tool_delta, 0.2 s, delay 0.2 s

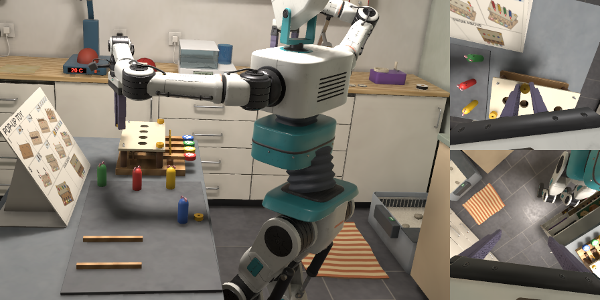R 253 381 2083, 0 100 0, -63 0 -78, 128. L -311 551 1677, 1 100 -1, -43 1 90, 25. Base. Camera 693, 2 35 94, 100 -7 0

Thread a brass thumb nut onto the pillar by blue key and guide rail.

R500500500500500500500 L450606500499500456476 B500500500
